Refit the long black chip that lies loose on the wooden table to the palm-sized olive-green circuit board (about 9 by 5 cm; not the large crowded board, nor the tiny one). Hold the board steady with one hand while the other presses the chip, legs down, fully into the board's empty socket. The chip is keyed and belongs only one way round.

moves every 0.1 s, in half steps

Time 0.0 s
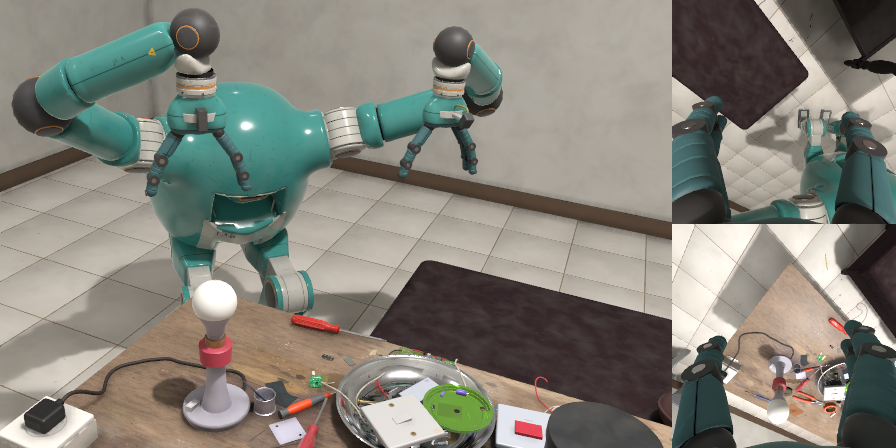C525 R448603500499600500593501536126t500425646i512574647m488574647e384579515 L553611558501600500407501464126t500575645i512426647m488426647e584588617

hold
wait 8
R502500501t500501500i500499500m500499500 L498502496t500499500i500501500m500501500
R508506505497496498500t500509500i500491500m500491500 L489506481497506498500t500491500i500509500m500509500
R520512510493492496500t500512500i500488500m500488500 L478512464493514496500t500488500i500512500m500512500e496502469
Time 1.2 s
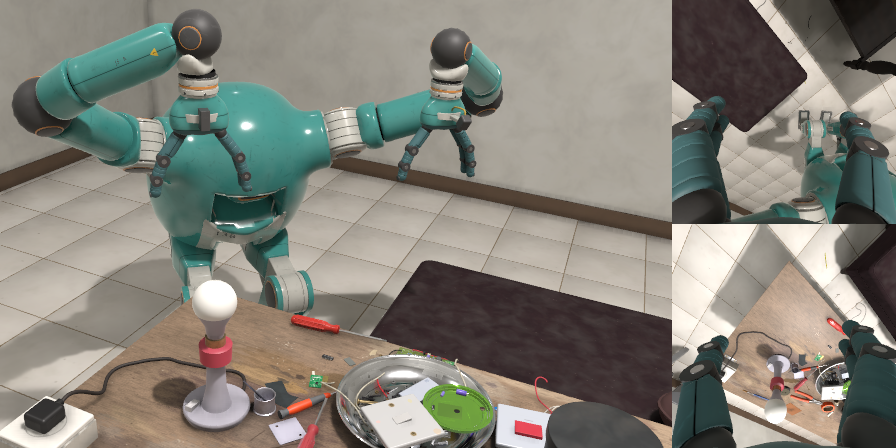C525 R449604500501600498593500537121t500430646i512569647m488569647e384579515 L552612556502600498406501467122t500570646i512431647m488431647e584588616

R531518515493490493500t500511500i500489500m500489500 L465520444490520494500t500489500i500511500m500511500e493506448
R539520520491488492500t500508499i500490499m500490499 L456528429490522493500t500491500i500511500m500511500
R541522522491488492500t500507500i500489500m500489500 L451530421487522494500t500493500i500511500m500511500
R541522522491488492500t500506500i500489500m500489500 L453530422487522494500t500494500i500511500m500511500
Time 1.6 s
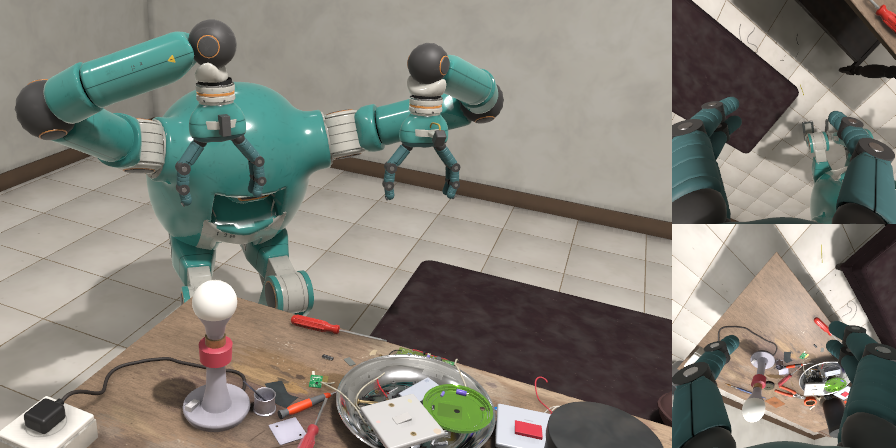C525 R458608504506599492589498545096t500441646i512555647m488555647e386580514 L542618540505599490402503482096t500559646i512445647m488445647e582588604

R543524523492488490500t500506500i500488500m500488500 L453532422487522494500t500494500i500511500m500511500
R543524523492488490500t500507500i500490500m500490500 L453534422487522494500t500494499i500511497m500511497
R541524522492488490500t500507500i500496500m500496500 L454534423486520496500t500493499i500511493m500511493
R541522522492488490500t500508500i500496500m500496500e519516489 L456534424487520499500t500492500i500512488m500512488
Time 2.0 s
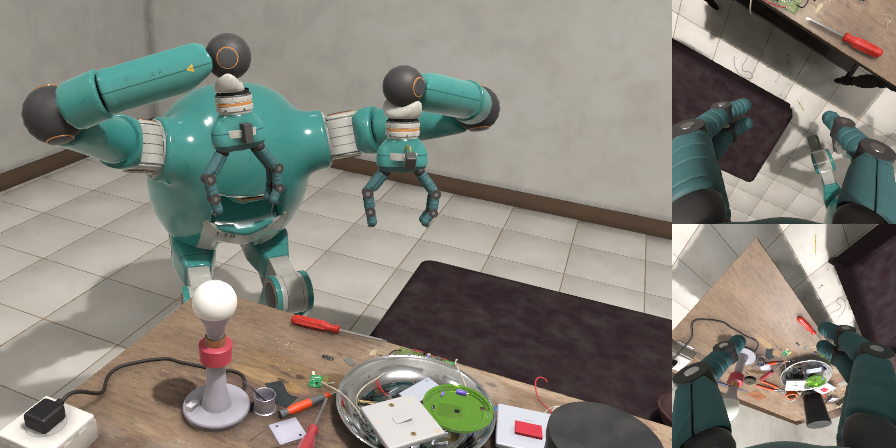C525 R467613509514598486584495554079t500449646i512545647m488545647e388581513 L532625523506598480400506498075t500551645i512459643m488459643e577589591

R541522522492486490500i500500499m500500499 L453536425487522499500t500491498i500513486m500513486
R541524522492486490500t500506500i500491499m500491499 L453536425486522496500t500491495i500511490m500511490e474508452
R541524522492488490500t500500499i500499500m500499500 L455538426485522497500t500491492i500510495m500510495e473510454
R541524522494488491500t500503499 L457538427487522499500t500490488i500503498m500503498
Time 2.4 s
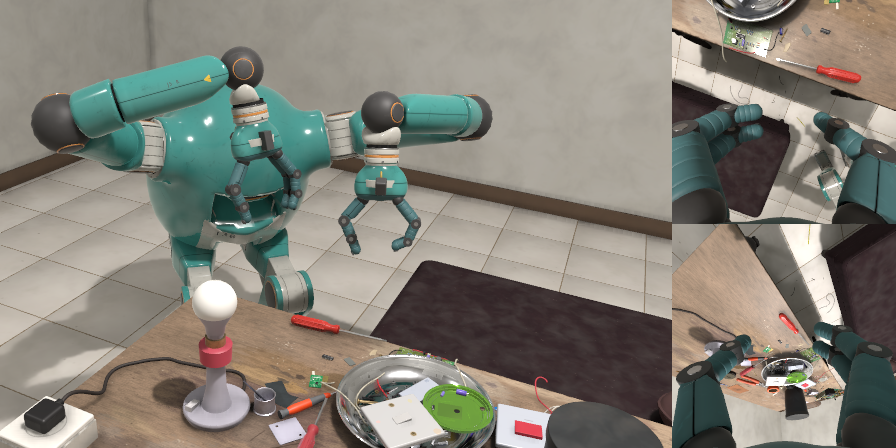C525 R476618514523596482578493562070t500454645i512541646m488541646e393584511 L522633507504595470401508514050t500540640i512472631m488472631e571591580

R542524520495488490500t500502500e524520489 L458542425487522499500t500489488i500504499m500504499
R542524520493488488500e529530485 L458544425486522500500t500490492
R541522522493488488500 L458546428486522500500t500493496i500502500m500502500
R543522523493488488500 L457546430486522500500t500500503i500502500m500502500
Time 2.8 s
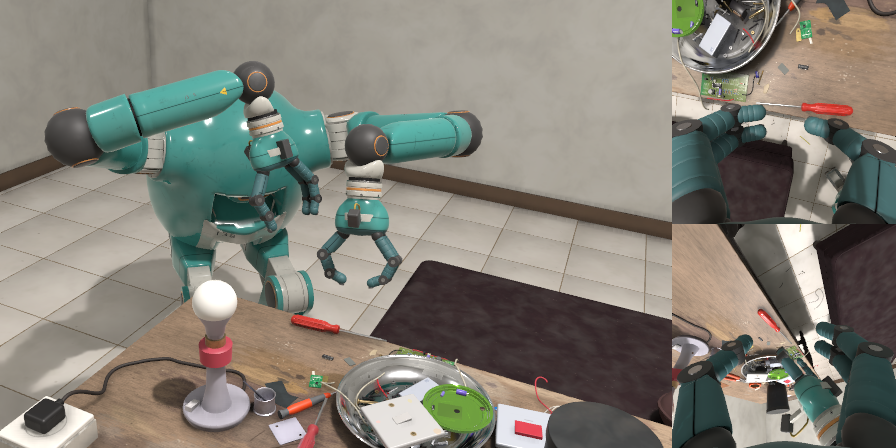C525 R486623518532593480572490569070t500456646i512543647m488543647e398589508 L512643491498592461405511530036t500528630i512475630m488475630e565597570

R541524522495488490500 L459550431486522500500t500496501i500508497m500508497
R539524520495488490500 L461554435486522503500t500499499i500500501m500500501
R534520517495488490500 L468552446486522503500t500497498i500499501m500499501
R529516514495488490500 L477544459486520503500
